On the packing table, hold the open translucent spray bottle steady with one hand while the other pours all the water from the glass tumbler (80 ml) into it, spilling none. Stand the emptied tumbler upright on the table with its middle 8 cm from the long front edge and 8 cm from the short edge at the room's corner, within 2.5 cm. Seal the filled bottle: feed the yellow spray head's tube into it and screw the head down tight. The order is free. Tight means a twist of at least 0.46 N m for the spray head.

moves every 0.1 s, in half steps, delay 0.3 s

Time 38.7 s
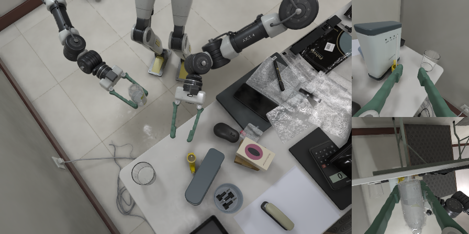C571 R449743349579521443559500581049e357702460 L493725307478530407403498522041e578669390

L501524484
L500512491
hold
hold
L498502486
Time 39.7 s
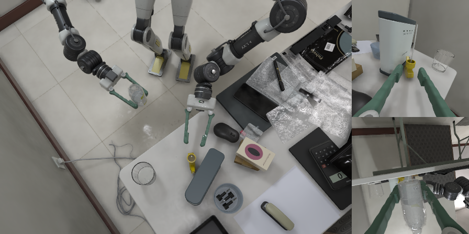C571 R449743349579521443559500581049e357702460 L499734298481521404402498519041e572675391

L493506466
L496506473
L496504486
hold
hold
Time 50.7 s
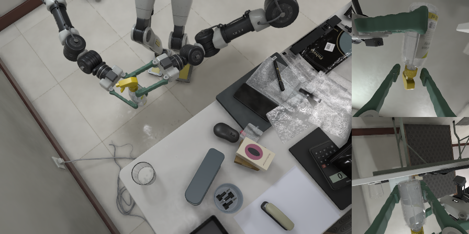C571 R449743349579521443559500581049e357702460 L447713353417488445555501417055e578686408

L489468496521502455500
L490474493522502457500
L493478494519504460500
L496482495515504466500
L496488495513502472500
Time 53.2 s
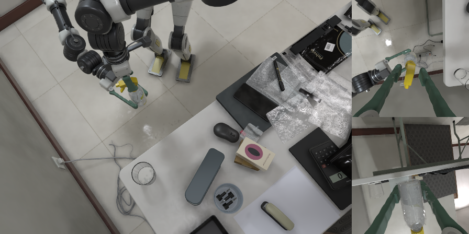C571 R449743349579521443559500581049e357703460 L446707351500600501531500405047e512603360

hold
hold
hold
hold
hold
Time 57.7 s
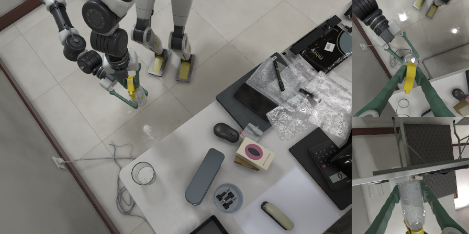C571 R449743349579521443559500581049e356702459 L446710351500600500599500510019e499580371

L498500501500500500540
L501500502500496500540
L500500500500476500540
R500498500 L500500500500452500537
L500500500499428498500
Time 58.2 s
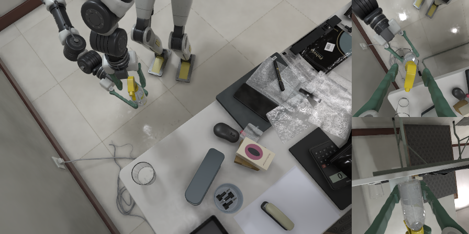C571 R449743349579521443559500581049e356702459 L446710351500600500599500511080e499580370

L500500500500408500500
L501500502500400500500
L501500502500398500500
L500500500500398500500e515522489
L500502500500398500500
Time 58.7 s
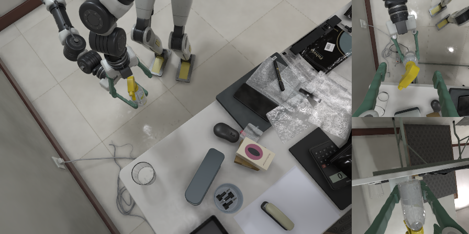C571 R449743349579521443559500581049e356702459 L446710351501600500567500574124e503586367

L498500501500398500500
L500500500500398500500
L502500499499398498500
L501500502499400498500
L498500501500400500500e508522494
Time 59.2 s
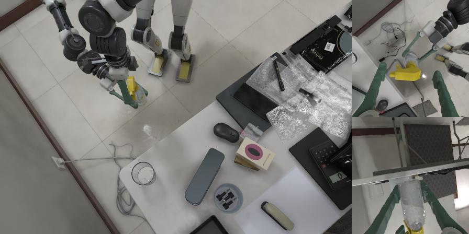C571 R449743349579521443559500581049e356702459 L446710351500600501486500599124e508593363

L497500499500400500500
L500500500500402500500
L501502502500404500500
L501502502500404500500e508520494
L500500500500404500500
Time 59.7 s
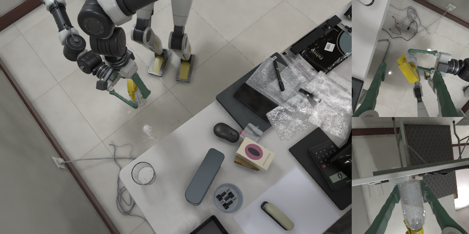C571 R449743349579521443559500581049e356702459 L446710351500600501411500545124e511600361

L500498500500404500500
L500500500500402500500
L499500498500402500500
L499500494500402500500e501516497
L502500490500400500476
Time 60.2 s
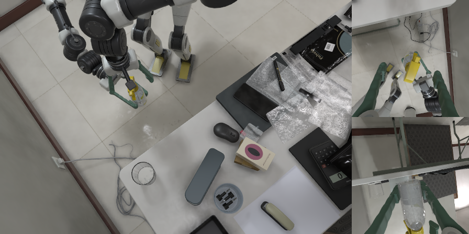C571 R449743349579521443559500581049e356701459 L446710351499600501410500455124e514607360

L501500488500404500500e497498499
L502502490502414499500e490474502
L500498491500434500500e489458505
L501498493500458500460e493472503
L501500497500478500460
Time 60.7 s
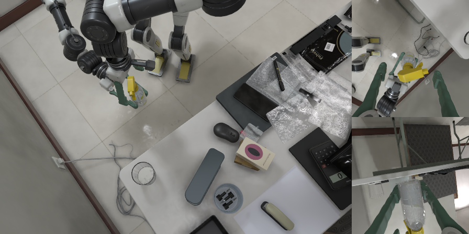C571 R449743349579521443559500581049e356702459 L446710349499600500482500402122e514608360

L500500500500492500472
hold
hold
hold
L500500500
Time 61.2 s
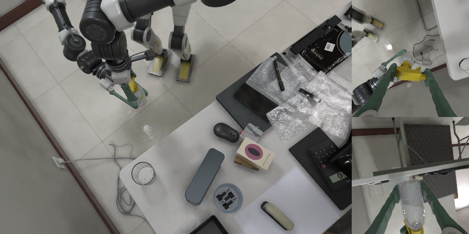C571 R449743349579521443559500581049e356701459 L447710348499600500511500401072e513604360

hold
hold
hold
L498500501500520500500
L496500500499542498500
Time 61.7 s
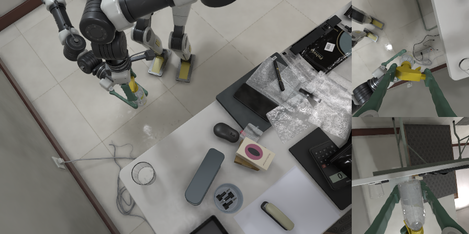C571 R449743349579521443559500581049e356701459 L447710348499600500510500401071e513604360

L492500502499568498500e479474507
L490502502500590500500e478464510
L489500505500600500500e478468510
L490500507499604498500e477472508
L493500510499604498500e478474510
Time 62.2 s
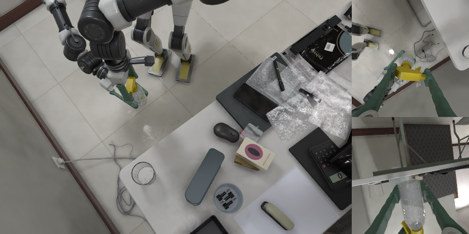C571 R449743349579521443559499581049e356702459 L445710348499600500462500407071e510600362

L496502511500604500500e482470513
L499502512500606500500e482472513
L499498512499606498500e482470513
L501500511499604498500e480470514
L503504512501604497500
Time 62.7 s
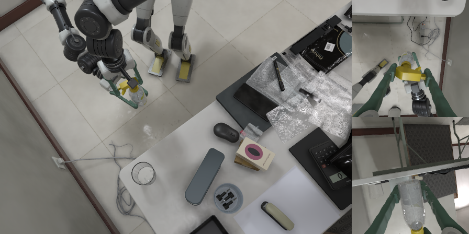C571 R449743349579521443559499581049e356702459 L443710351499600500402499482071e505592364

L507500510499606498500
L509500509499606498500
L511502508499604498500e480470518
L511502506499604498500e476470520
L512500503499604498500e478472519
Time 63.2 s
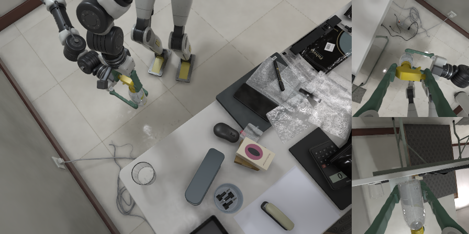C571 R449743349579521443559500581049e356702459 L444710353499600500425499566071e502584368

L512500501499604498500
L513502499499604498500
L512502497499602498500
L509500496499590498500e489490510
L506500495497578499500e506506495
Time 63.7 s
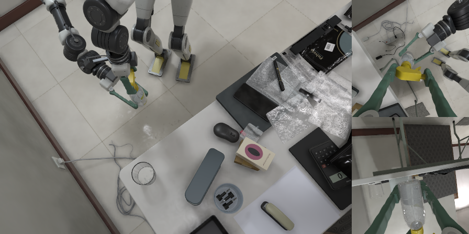C571 R449743349579521443559500581049e356702459 L447710355499600501515499599071e497577373

L506500495497562499500e515512489
L504502494499546498500e515512489
L504502494499538498500e509512491
L503500496499538498500e509512491
L503500496499538498500e509512491
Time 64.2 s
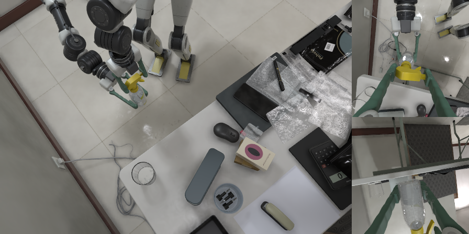C571 R449743349579521442559500581049e356702460 L449710353499600500577500563071e500578371

L503502496499538498500e507512492
L503502496499528498500
L501500497499516498500
Le500500500
L500500500497508499500
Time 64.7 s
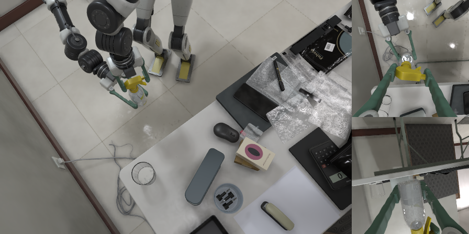C571 R449743349578521441561500579049e357702461 L449711352499600501593500536071e503581369

L502500499497508499500
L502500499499508498500e496504500
hold
hold
L500500500497506499531
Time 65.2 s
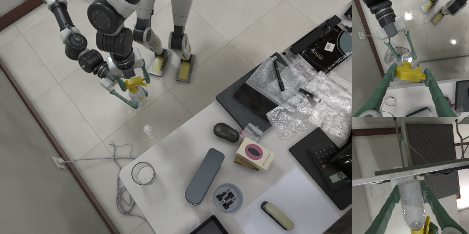C571 R449743349578521440561500579049e357702461 L449710352499600501595501532071e504582368

hold
hold
hold
L500500500
hold
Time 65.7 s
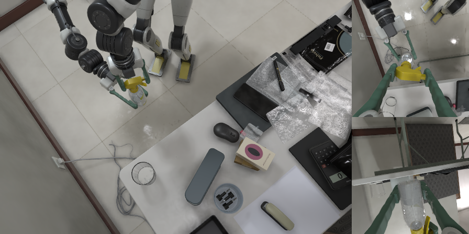C571 R449743350579521442559500581049e356702460 L449710352499600500595501531081e504582368

hold
hold
hold
L500488500e506498499
L500470500e520500495
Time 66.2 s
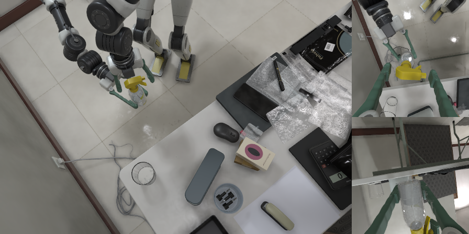C571 R449743349579521443559500581049e356702459 L449710352500600500596500529102e503581369

L503458501501496502500e539494493
L508454503501490506500e556492492
L517466503501480517500e586500486
L526488503502468528500
L531502505503460534500
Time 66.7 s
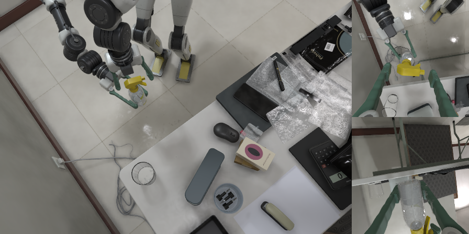C571 R449743349579521443559500581049e356702459 L450704352498600500595501531102e511580367

L534506506504458538500
L531508505507458539500
L527510505510458540500
L522514505514458540500
L517518503517460541500
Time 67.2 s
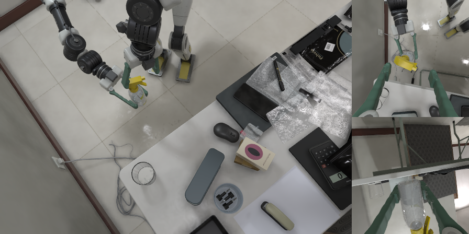C571 R449743349579521443559500581049e356702459 L457701353470595497575525561102e547589364

Re499500498 L512520501518464543500e612596536
L510520502519466542500e600598544
L507522501521466541500e580584544
L502526499524468542500
L496530500528472542500
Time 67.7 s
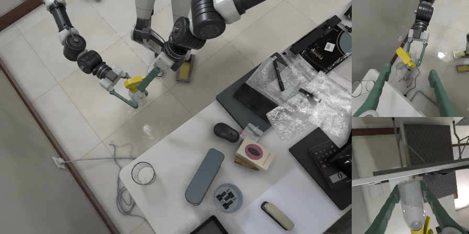C571 R449743349579521443559500581049e356701459 L462706354439579493534535587102e578612373

L490530498529474544500
L488534497529476544500
L484538499526478541482
L466546494518484529500
L446558492509492514500e444562475
